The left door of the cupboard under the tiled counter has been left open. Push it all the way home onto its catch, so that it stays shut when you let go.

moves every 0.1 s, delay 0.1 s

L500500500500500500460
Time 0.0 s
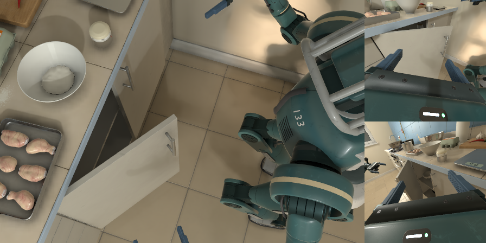C569 R508730432420512441441499580110e599777439 L483754267465523591593523529110e570771229

L500504504499499500460
L499511512497498499460
L498519522495496499460
L496526530493495498460
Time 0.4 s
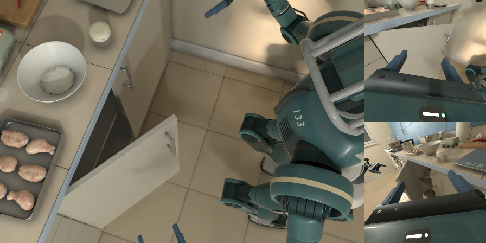C569 R509730432420512441441499580110e599777439 L483757271464526589592523530084e571772229

L495532536492493498460
L493534540491492498460
L492534542491492498460
L491533544490492498460
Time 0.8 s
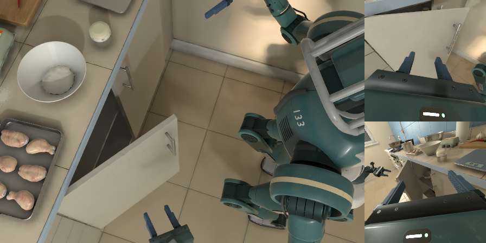C569 R509730432420512441441499580110e599777439 L480770286456538582590525537048e575775233

L489532545490492498460
L487530545490492498466e483513518
L485527545491493498500e477517526
L482522546491493498500
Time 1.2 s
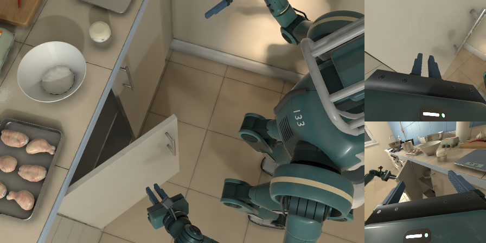C569 R509730432420512441441499581110e599777439 L474785308449551569586528543007e568780240

L481516541492493498500
L481510535493493498500
L483506528494495499500
L484503524496496499500
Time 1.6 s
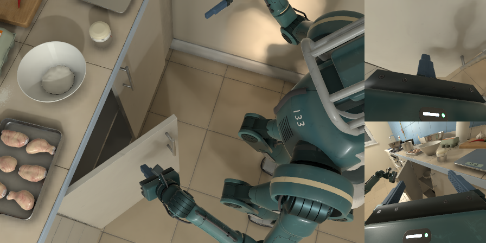C569 R509730432420512441441499581110e599777439 L467790322444558559583530548000e559785251

L483501523498497500500
L479500525500497500500
L475500527501497500500
L471500528501497501500
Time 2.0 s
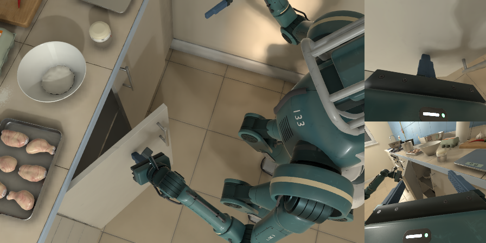C569 R508730432420512441441499581110e599777439 L459790332442560555580531551000e550787263

L468500528501496501500e476497529
L467500526501496501500e475494527
L468499522501496501500
L471500518501497501500
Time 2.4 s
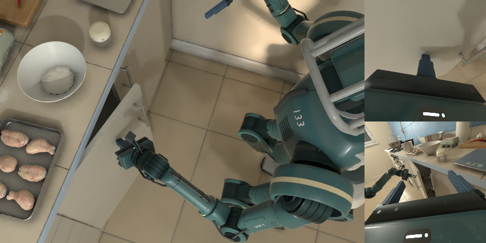C569 R508730432420512441441499581110e599777439 L446790343438558553577531555000e540786275

L474500514500498501500
L478500510500498501500
L485500506
hold
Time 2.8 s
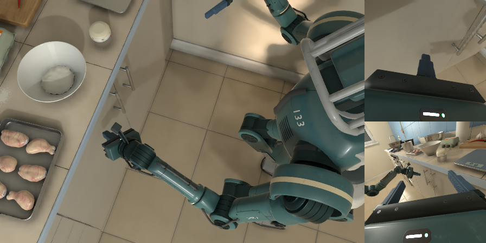C569 R508730432420512441441499580110e599777439 L435790349436558551575532558000e532783284

hold
hold
L500500500
L498500501
L496500501
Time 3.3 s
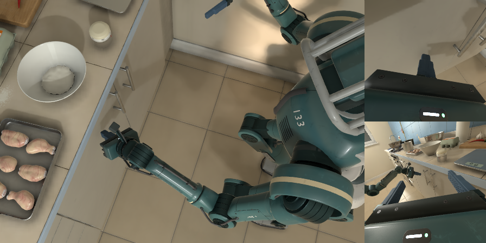C569 R509730432420512441441499580110e599777439 L434790349436557551575532558000e532782285

L495500502
L495500502
L495500502
L494500502
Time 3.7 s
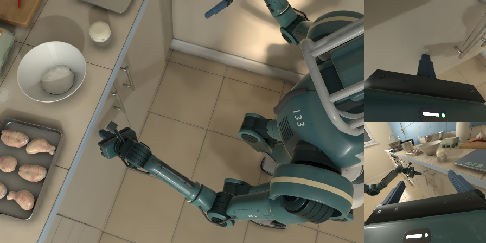C569 R509730432420512441441499580110e599777439 L432790350436557551575532558000e530781286

L494500502
L500500500
hold
hold
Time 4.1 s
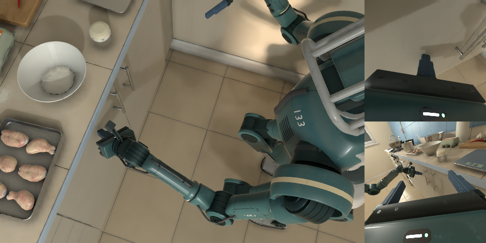C569 R509730432420512441441499580110e599777439 L432790350436558551575532558000e529781287

hold
hold
hold
L509499494500499500540
L520497486500499500540
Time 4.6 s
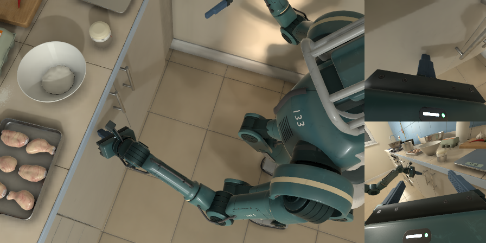C569 R508730432420512441441499580110e599777439 L433790349436557551574532558000e531781286

L530494478500500500540
L533490474500500500540
L534486471500500500540e523509471
L533483469500500500540
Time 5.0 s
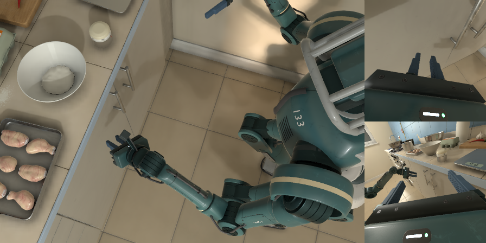C569 R509730432420512441441499580110e599777439 L444787341435557550574532559030e538786280

L531481469500500500540
L528481471500500500540
L522483475500500499540
L516487482500501499540
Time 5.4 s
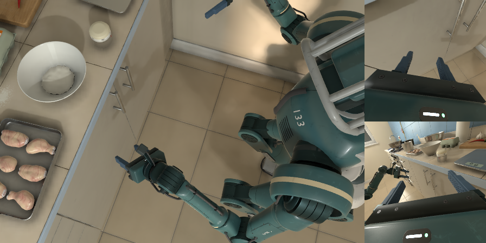C569 R509730432420512441441499580110e599777439 L457779328435557550574533559066e547788268

L508493490500501500540
L502498496500500500500
L500500500
hold
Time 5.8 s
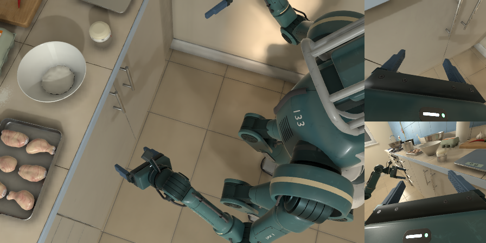C569 R508730432420512441441499580110e599777439 L460776324436557551574532558102e549788265

hold
hold
hold
hold
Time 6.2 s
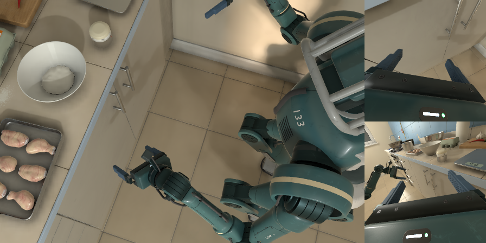C569 R508730432420512441441499580110e599777439 L460776325436557551575532558110e549788265

hold
hold
hold
hold
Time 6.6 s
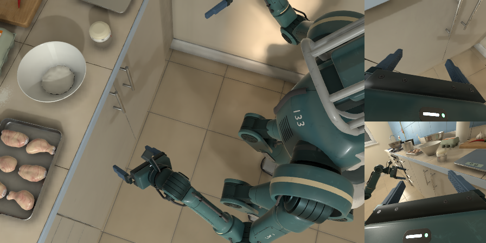C569 R508730432420512441441499580110e599777439 L460776325436557551575532558110e549788265

hold
hold
hold
hold
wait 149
done
